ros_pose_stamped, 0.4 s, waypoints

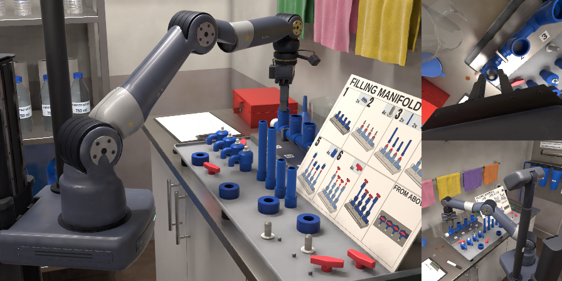R 478 478 163, 0 0 -100, -8 -100 0, 30. Base. Camera 473 -1126 580, -12 94 -31, 99 13 -1
pose: {position: {x: 0.4779, y: 0.4780, z: 0.1631}, orientation: {x: -0.999, y: 0.041, z: 0.002, w: 0.002}}
gripper: {position: 0.0302}
base: {forward: 0.0000, left: 0.0000, turn_left: 0.000}

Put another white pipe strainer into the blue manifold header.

pose: {position: {x: 0.4754, y: 0.4609, z: 0.1857}, orientation: {x: -0.999, y: 0.041, z: 0.002, w: 0.000}}
base: {forward: 0.0003, left: 0.0005, turn_left: 0.000}
